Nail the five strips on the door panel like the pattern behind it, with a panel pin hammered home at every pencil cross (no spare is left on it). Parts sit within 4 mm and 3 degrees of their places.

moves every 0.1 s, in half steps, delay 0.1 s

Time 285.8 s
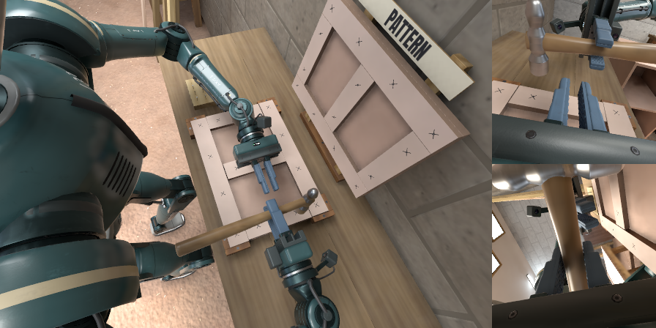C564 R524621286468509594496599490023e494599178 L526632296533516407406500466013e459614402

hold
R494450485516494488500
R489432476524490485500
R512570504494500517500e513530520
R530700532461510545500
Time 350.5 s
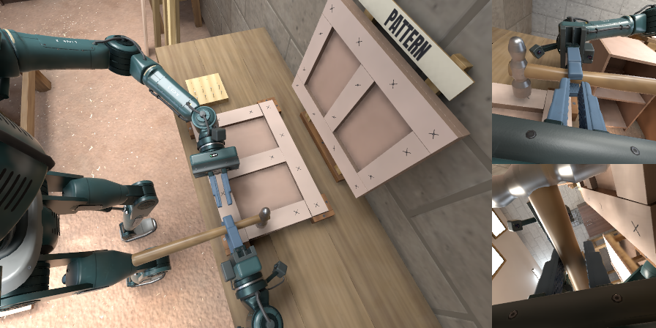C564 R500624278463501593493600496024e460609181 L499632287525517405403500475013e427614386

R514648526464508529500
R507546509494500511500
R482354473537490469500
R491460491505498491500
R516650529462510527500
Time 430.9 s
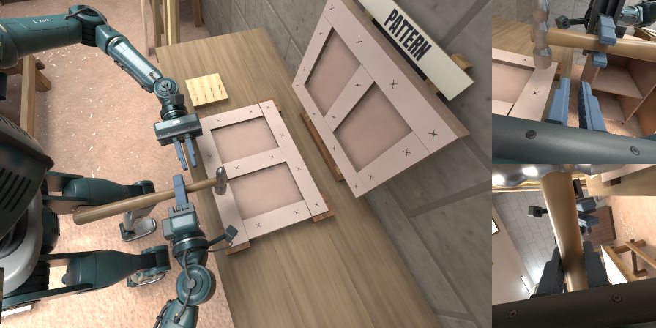C564 R475621300472509595498599490023e457613181 L477632313533521408406499466013e401604410

R522502517503500496500 L501506581531502510500
R527502520 L501506593535502511500e486422526
R535502525505500497500 L502504601537500513500
R539502528 L503504605533500511500
R537504527504500499500 L503506609527500510500
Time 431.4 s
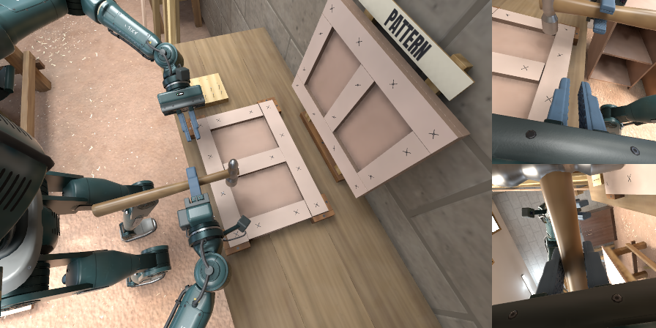C564 R484622307470507595499600493023e461618189 L477633340529553420406500466013e396587416

R538504530504500499500 L503506611517500506500
R540504530504500499500 L503506611510500503500
R540504530505500497500 L503508609
R538504530505500497500 L505508608498500500500e488500502
R538504530504500499500 L505506610492500497500
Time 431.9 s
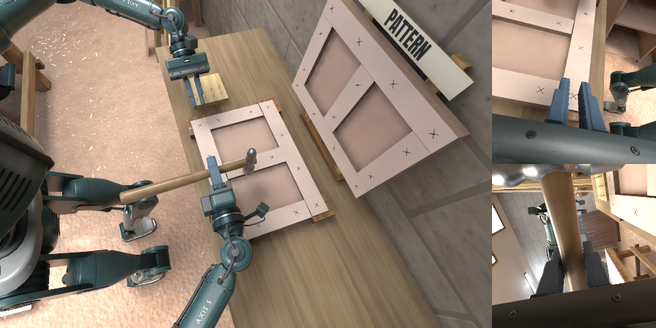C564 R493624314470504595500600496023e467622201 L478635368527560425406499466013e390585418

R537502527504500499500 L505506608488502496500
R535502525 L503510605488502496500
R535502525503500496500 L506514604488500496500
R529502522503500496500 L505534592490498497500
R520502517502500498500 L504554571492500497500
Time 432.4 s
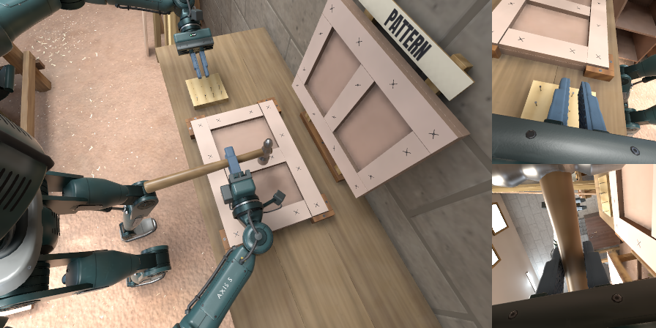C564 R503625321469501595501600499023e471623212 L479638396528551419406499467013e397591415

R516502512502500498500 L502560545
R515500510 L501552520
R509498507502500498500 L501532506
hold
hold
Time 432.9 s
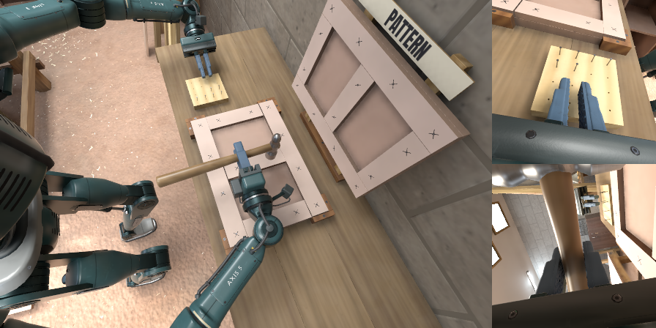C564 R506625324469500595501600500023e472624216 L479650405528549417405499467013e405597411

R500498498
hold
hold
L504504482
L511508465500498500500
L512510459
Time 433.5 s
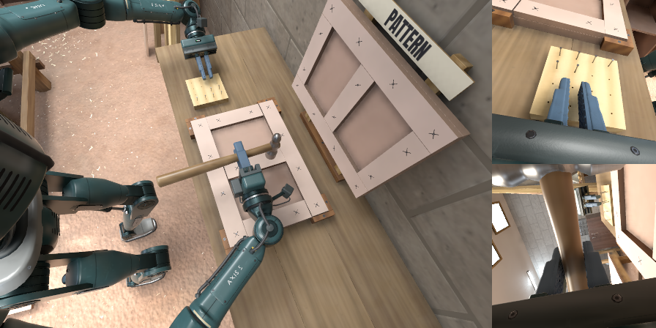C564 R506625324469500595501600500023e472624216 L480651401529549418406499467013e404598411

L511510463
L510508469e500498500
L507506479e502496500
L504502488
L501500496
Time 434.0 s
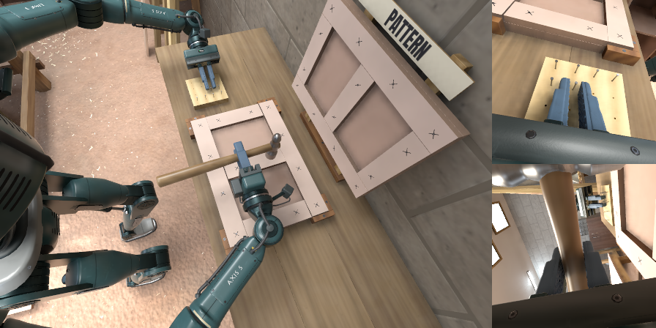C564 R506625324469500595501600500023e472624216 L483653394529549418406499466013e403597412

hold
L500500500500500500487
hold
hold
hold
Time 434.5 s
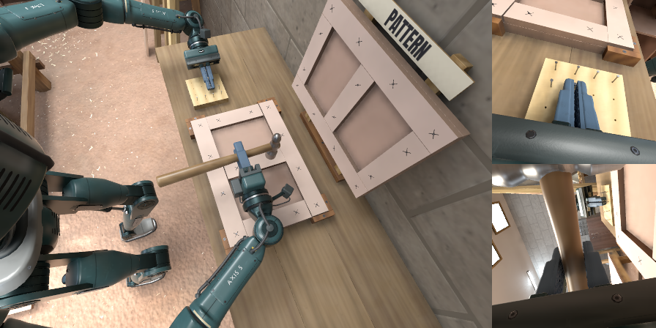C564 R506625324469500595501600500023e472624216 L483653394529549418406499466002e403597412

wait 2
L500478500500500500507
L501458496
L507450477
L515458450
L523476424
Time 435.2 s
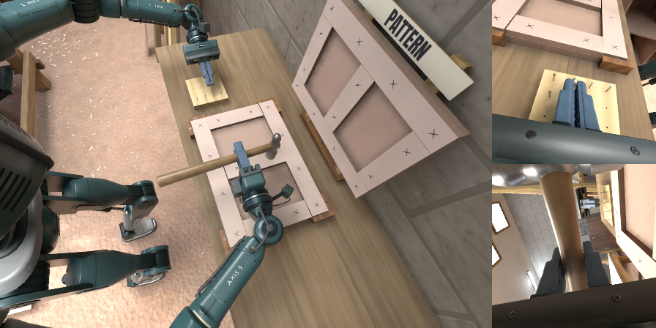C564 R506625324469500595501600500023e472624216 L484645391529549418406499466002e400593414

L527492405500500500507
L531498395498500500500e519498493
L531498393
L531498397498500500500
L529500397496500497500
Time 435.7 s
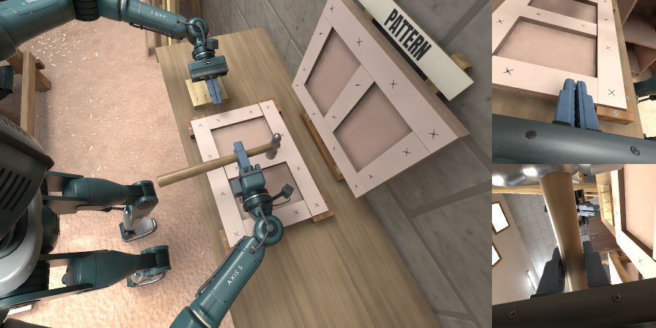C564 R506625324469500595501600500023e472624216 L492642364529549417406499467003e406594411

L531500395494500497500
L531498397492500497500
L529500395492500497500e545512470
L529502397494498497500
L529506407496500497500
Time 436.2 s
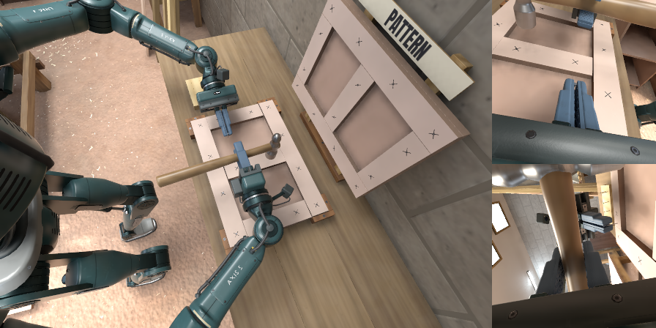C564 R506625324469500595501600500023e472624216 L500643336530543415406499467003e417597404

L525514423498500500500
L517522452
L508528475
L503524492
L500516498
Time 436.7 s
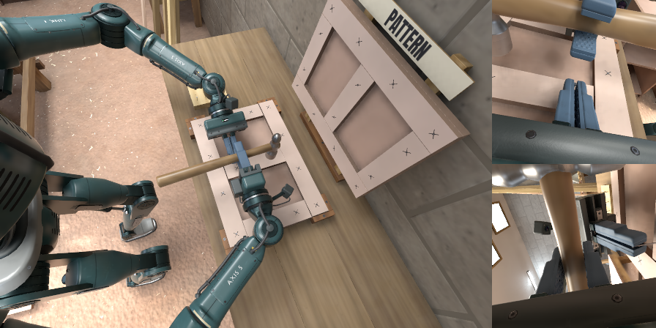C564 R506625324469500595501600500023e472624216 L505648321530542414406499467003e423602397

L500510500
hold
L498510502
hold
L498508502
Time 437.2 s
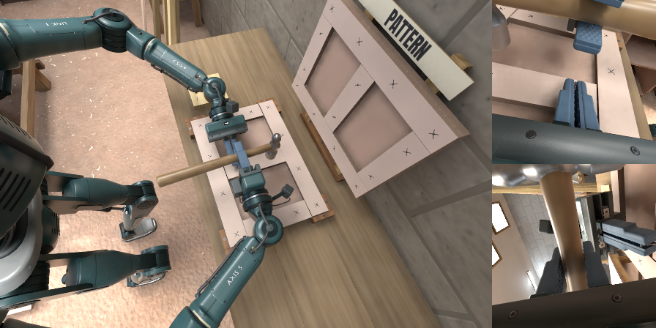C564 R506625324469500595501600500023e472624216 L506649321530541414406500466003e423603396

L498508502
L498510500
L498512500
L500508500500500500500
L500506502
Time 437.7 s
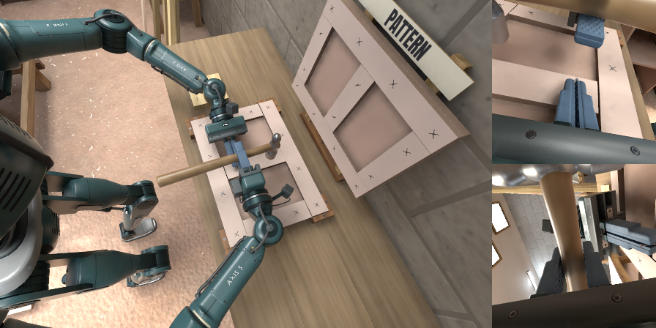C564 R506625324469500595501600500023e472624216 L505650321530541414406500467001e423604396

hold
hold
R461454490512494486500 L500506500506500503490
R422408483522490471500 L500506500512500504500
R406388479525488465500
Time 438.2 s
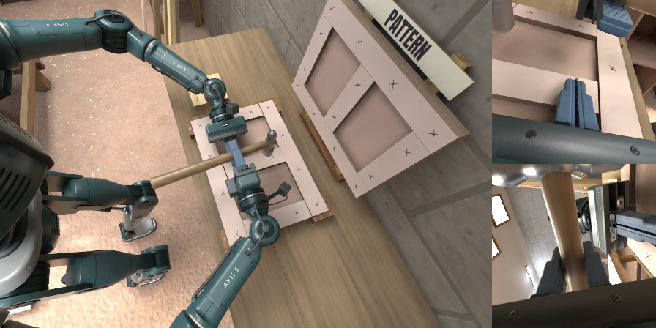C564 R498616322465496594511599508023e471623211 L506650321530544415406500467001e424602396

R410420477518490472500
R432576482479504505500e472500443
R460700486449518533500e465506449
R493554495489504509500 L500504500502500502500
R516354504538484471500
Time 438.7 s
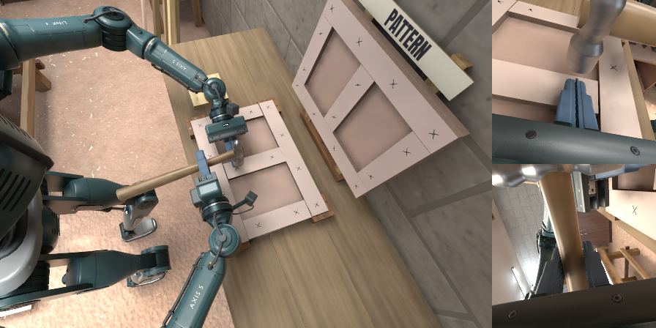C564 R484627318467504594510600499023e465624201 L506651321530545416406500467001e424602396

R506454503510494487500
R485652494462514527500
R497544494493504509500
R518350503540486471500
R506460501510496489500
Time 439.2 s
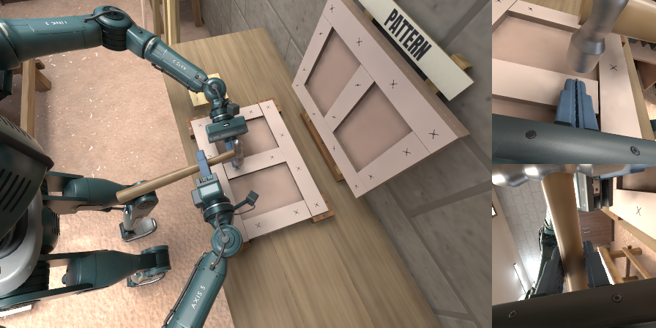C564 R485614319463498593519598510023e467623203 L506651321530545416406499467001e425601396

R485652492462516525500
R495548493491506509500
R514354502538486473500
R506458503510494489500
R485654494462514525500
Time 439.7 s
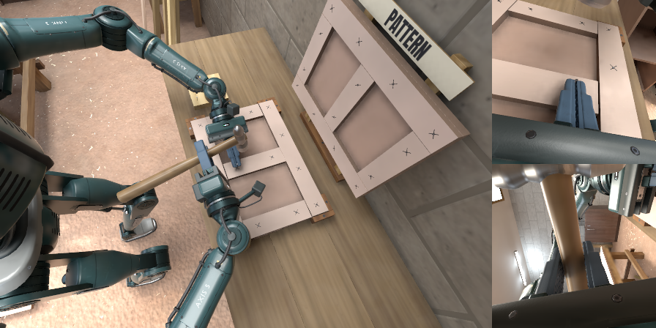C564 R485624318465504594515599501023e467623203 L506650321530545416406500467001e425601396

R495550493490506511500
R516348504540486471500
R505452505510494487500
R484646496462516529500
R488576486477516535500
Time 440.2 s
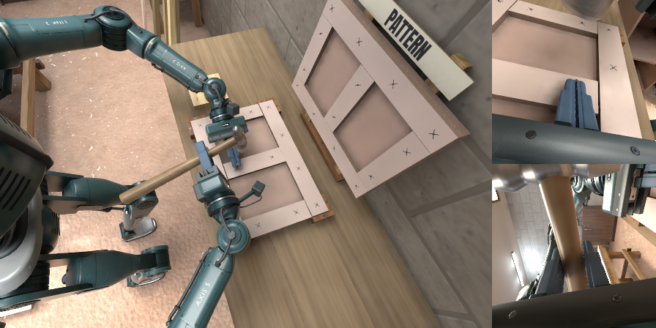C564 R484633318469507595505600494023e464625201 L506651321530545416406499467001e425601396

R510404489514504514500
R557402512518498503500
R599504532504498501500
R621558543495500503500
R586546532
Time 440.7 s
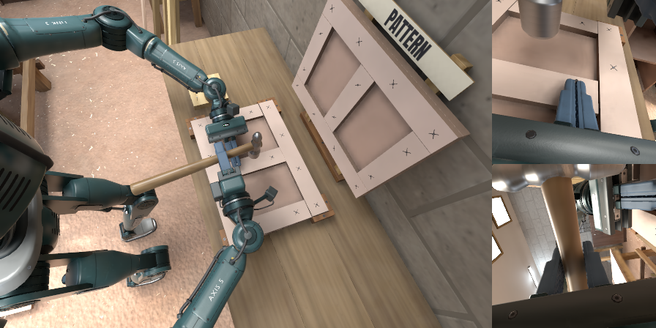C564 R504624324468499595501600501023e471624213 L506651321530545416406499467001e424601396

R536520515
hold
hold
R461456488510496485500
R422414477520490473500
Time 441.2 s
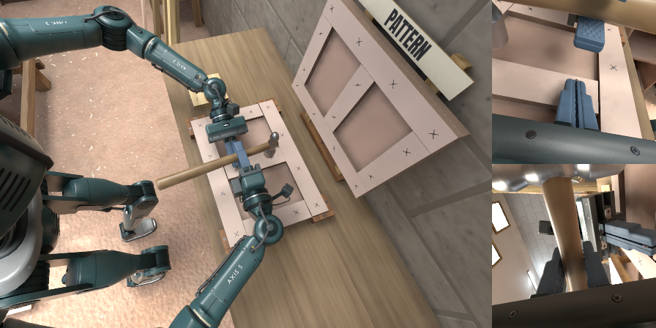C564 R504622324468498595504600503023e472624215 L506651321529545416406499467001e424601396

R403394470525488465500
R409428473516490472500
R434582481477504507500
R462702487449518533500
R493554495491504509500
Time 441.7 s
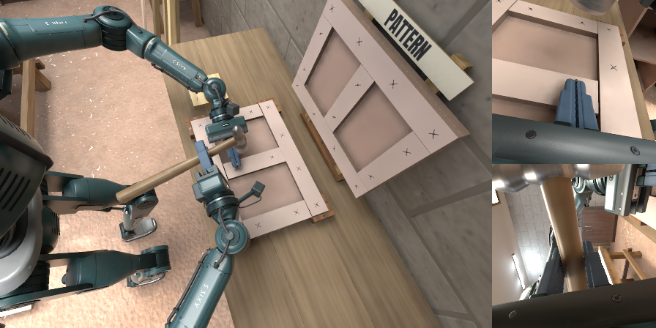C564 R484630318468508594509599495023e464624200 L506651321530545416406500466001e424601396

R516350504541486469500e527488524
R506454503510496489500
R487648494462514529500
R490578484479514533500
R514402488516504512500
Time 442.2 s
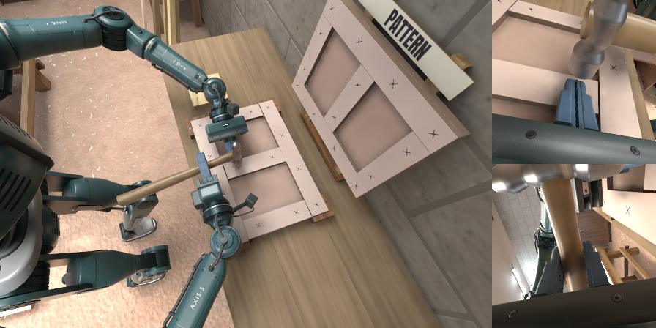C564 R484630317470506595503600495023e464624199 L506650321530545416406499467001e424602396

R559402510520498501500
R600500536506498501500
R620558549495500503500
R586546536
R536520515
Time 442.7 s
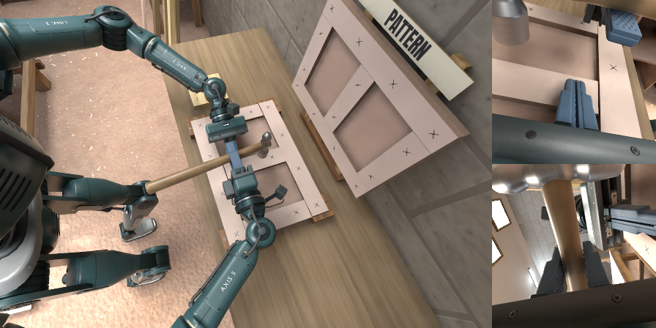C564 R506625324468499595501600501023e473623216 L506650321529545416406499467001e424601396

hold
hold
R500500500 L500500500500500500500
hold
hold
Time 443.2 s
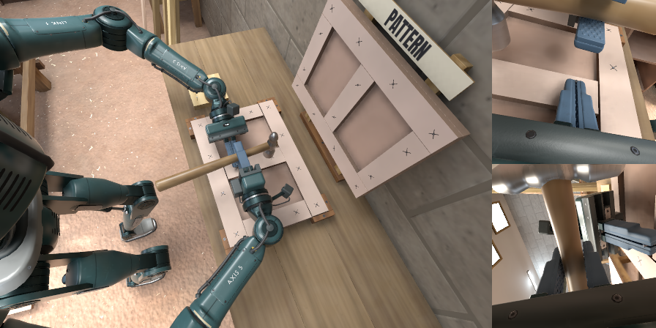C564 R506625324469500595501600501023e473623216 L506650321530545416406499467001e424602396

hold
hold
L500500500500500500512
hold
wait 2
L496498512
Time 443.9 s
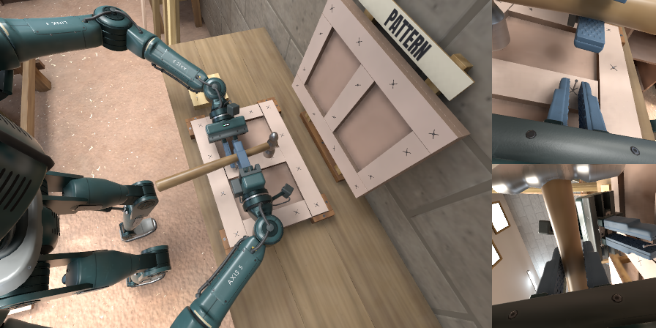C564 R506625324469500595501600501023e473623216 L506651321530545416406499467013e424602396

L487492533
R490496499 L470478542494500497500
R475494494 L450454537483500494500
R457490492 L438440524473500490500
R439488487 L436436513469500490500
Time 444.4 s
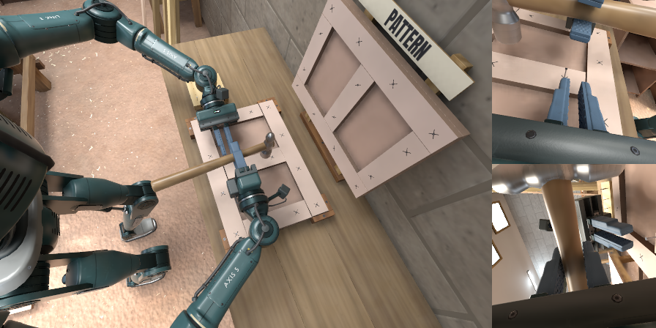C564 R500624323469500595501600500023e471624212 L494640330532532411406500466013e412602405

R431486486 L443442506471500490500
R431486486 L455456502477500493500
R439488487 L472472500485502494500
R455492492 L488488500
R473494494 L498498500498500500500
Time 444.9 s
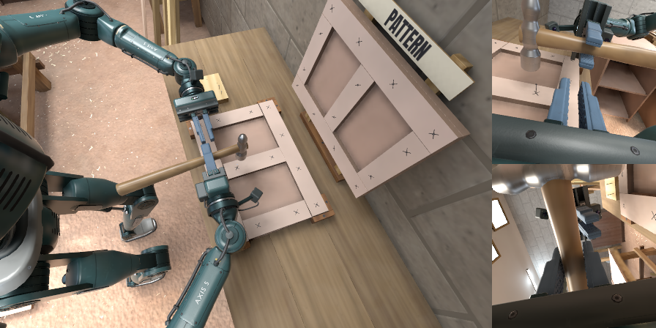C564 R484622320469500595501600500023e465624202 L486632330533517407406500466013e401606410

R488496498
hold
hold
R516428490527488478500
R523392483545482464500
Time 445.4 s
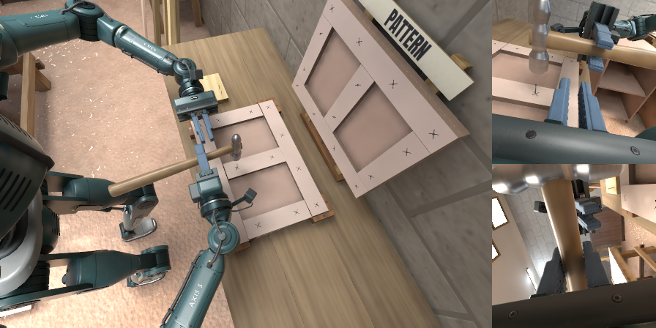C564 R486612319463491592511598514023e465625203 L486632330533516407406499466013e401606409

R503536492505498495500
R477684505459516531500
R492550499491504509500
R517354492538486471500
R504458501508496489500
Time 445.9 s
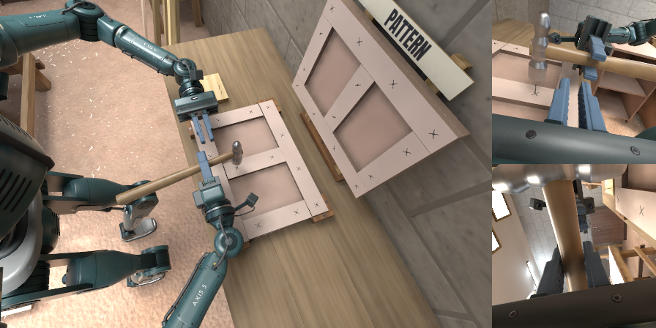C564 R486615318462489592512598516023e465627205 L486632330533516407406499466013e401606409

R477650507462514527500
R492548499493504509500
R519354491538486471500
R506458499508496489500
R479648507462514527500
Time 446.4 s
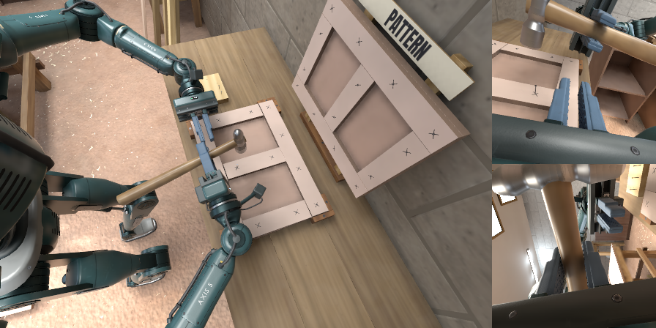C564 R485624319464496593508599508023e465626205 L486632330533516407406499466013e401606409

R492546499492504511500
R519352491540486471500
R508448499510496487500
R479646509460514527500
R479606505466514528500
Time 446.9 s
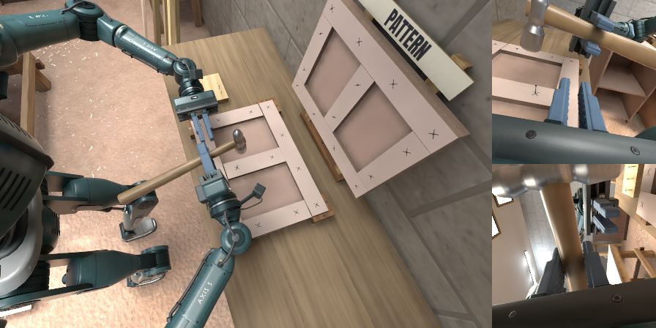C564 R484629319467498594503600503023e462628203 L486632330533516407406499466013e401606409

R494454501496504501500
R502424500503498494500
R500466500
L500500500
hold
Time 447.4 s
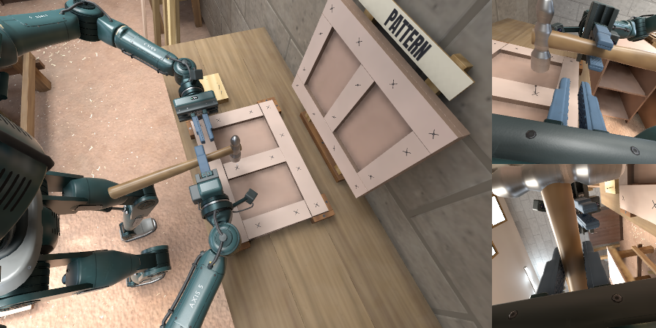C564 R484622319468500595502600500023e465625201 L486632330533516407406499466013e401606409

R502486498505498497500
R519432493527490482500
R528406488540486473500
R506550497500502502500
R481690507457516532500
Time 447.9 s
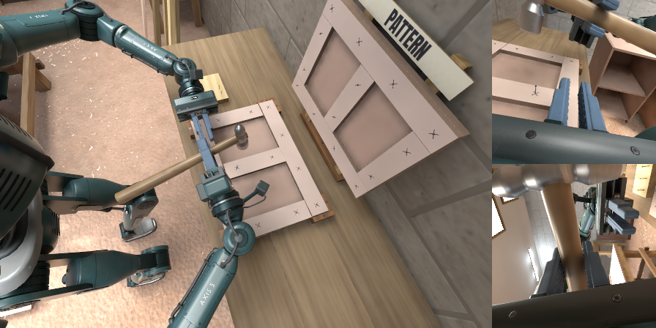C564 R487617318463492593510599512023e465627205 L486632330533516407406499466013e401606409

R492550501491504509500
R517350492538486471500
R504462499507496491500
R479656505460514527500
R492548499491504509500
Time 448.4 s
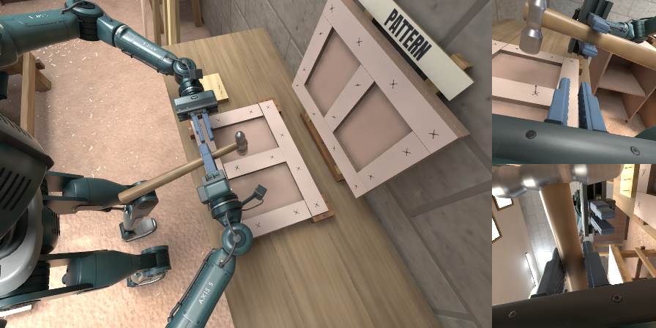C564 R485631319467499595501600502023e462629203 L486632330533516407406499466013e401606410

R517352492538488471500
R504460499507496491500
R477656505460512527500
R492548499491502507500
R519348493540486471500
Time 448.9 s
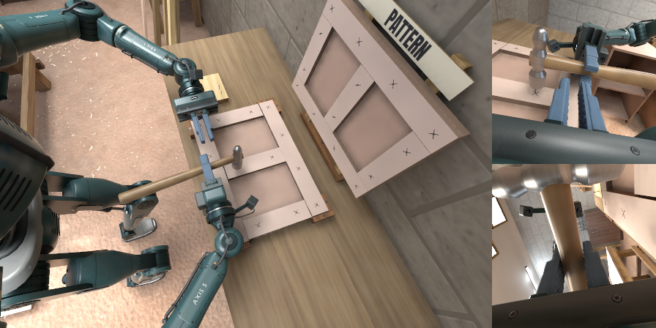C564 R485629318467496594503600505024e462629204 L486632330533517407406499466013e401606409

R504462501507496491500e512486500
R479648505462514525500
R492544497493504509500
R517354492538488473500
R506462501507496491500
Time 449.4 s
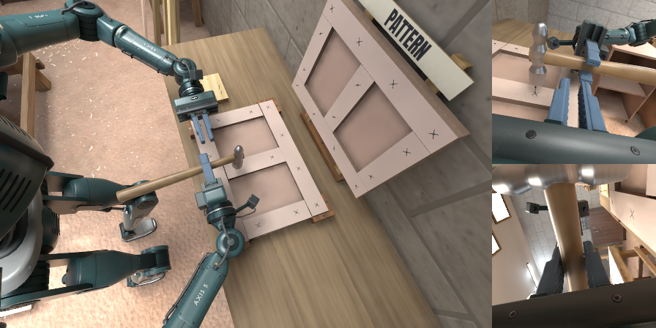C564 R487617318463489592510598516023e464627205 L486632330533516407406499466013e401606409

R477654505460512525500
R492552497489504509500
R519348493540488471500
R506452501510494489500
R479652509458512526500
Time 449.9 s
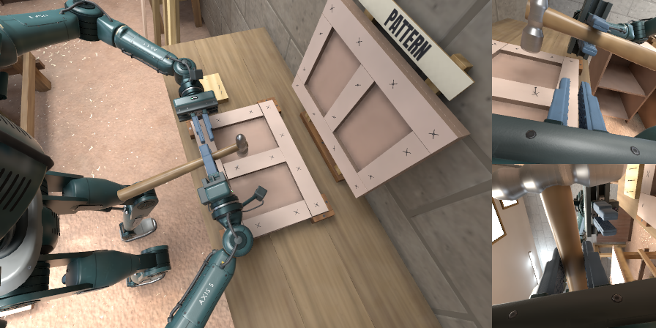C564 R487619319463491593510599513023e464627205 L486632330533516407406500466013e401606409

R481602503
R498436500498504502500
R504412501
R500460500
hold
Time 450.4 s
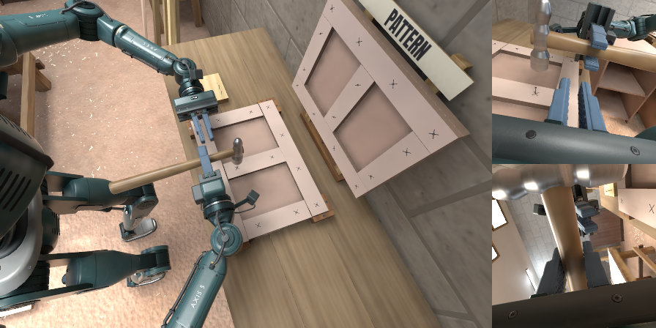C564 R485622319469501595501600500023e465624201 L486632330533516407406499466013e401606409

R500496500502500498500
R500498500
hold
R498488498503498496500
R488438484516490484500
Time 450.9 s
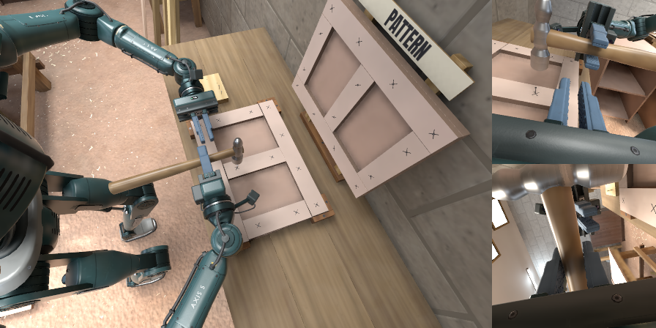C564 R485620319467499595502600502022e465624201 L486632330533516407406499466013e401606409

R481416475523484477500
R504558503491498509500
R524696534458514541500
R505550509490504511500
R478350473533488464500
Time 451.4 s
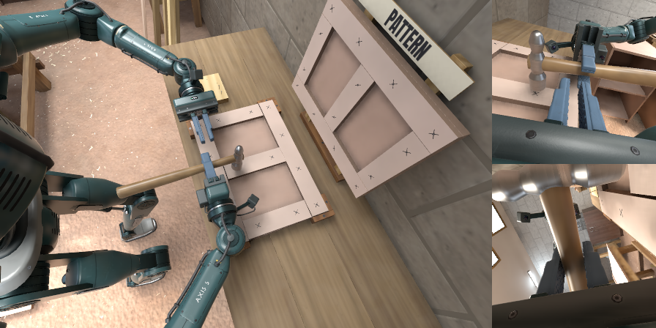C564 R485624318465498594501600502023e464627203 L486632330533516407406499466013e401606409

R493462491505498491500
R516656527465512531500
R507550509490502511500
R480350473533488468500
R493464491507498491500
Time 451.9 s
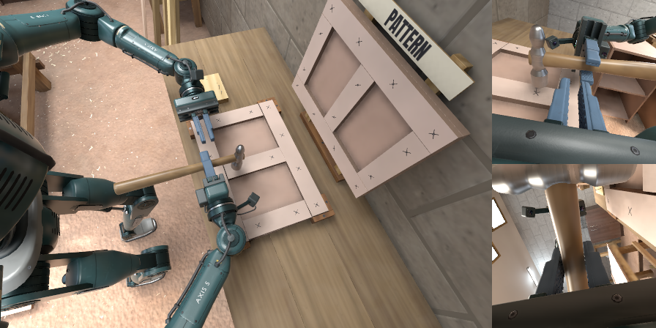C564 R484617317463496593506600507023e465624201 L486632330533516407406499466013e401606409

R516656527465512531500
R507554509490504511500
R480350473533488468500
R493462491507498493500
R518658529465512533500
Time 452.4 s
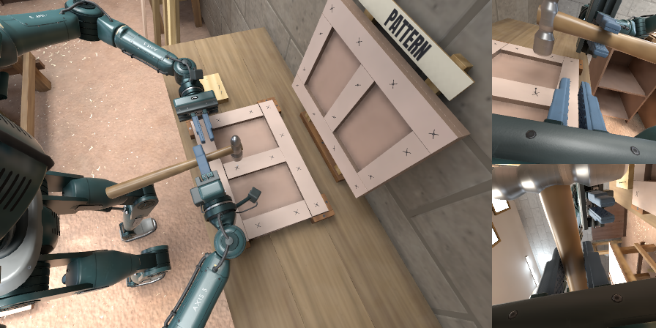C564 R484619317464497593505600505023e465625202 L486631330533516407406500466013e401606409

R505548509491502509500
R480354473533488468500
R493462491507498491500
R516658529465512533500
R507552509490502511500
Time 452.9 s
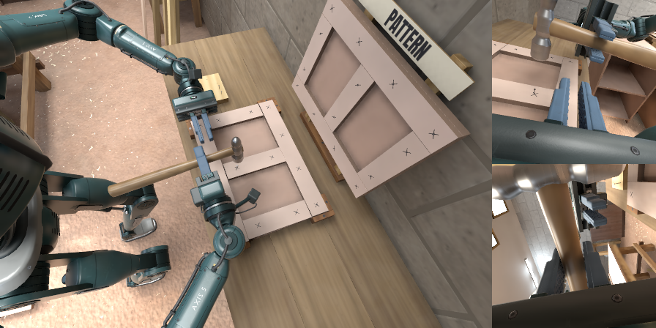C564 R486634320467503594494600495024e464627204 L486632330533517407406499466013e401606409

R480354473533488468500
R491458491508498489500
R518654529463514533500
R520604529468512530500
R501428504498500500500
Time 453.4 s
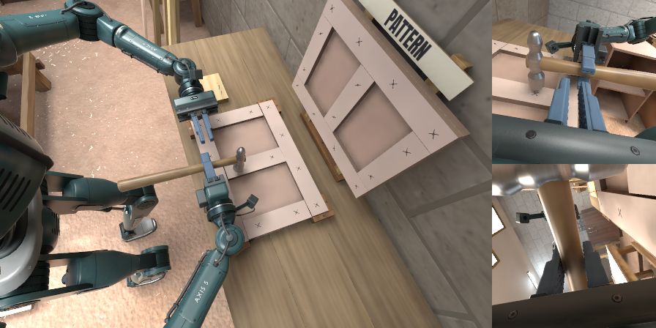C564 R486630321468505595493599492023e465626204 L486632330533516407406499466013e401606409

R493404493507498493500
R497456495
R500498500502500498500
R500500500
R496490497503498496500
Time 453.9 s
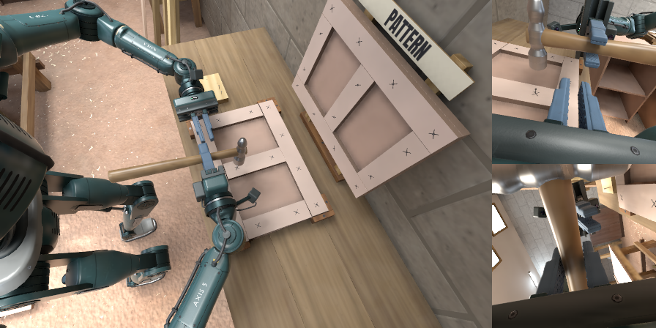C564 R486621320468503595495600495023e467622202 L486632330533516407406499466013e401606409

R484444482518488484500
R475428474525482479500
R497566506490496511500
R519692537456510538500
R505550509490502511500
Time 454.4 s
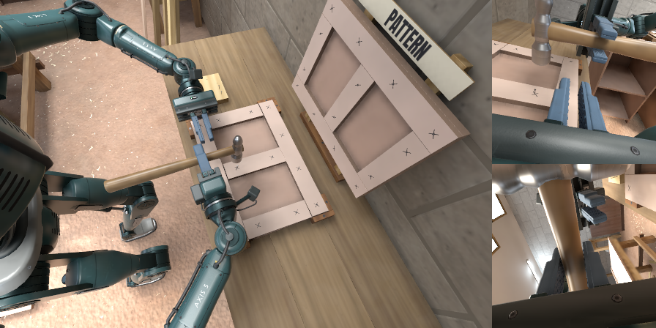C564 R485634321464506593489599490025e466625205 L486632330533517407406499466013e401606409

R482352469535492469500
R493464489505498493500
R516646529464508527500
R507548511491502509500
R482352471537492469500
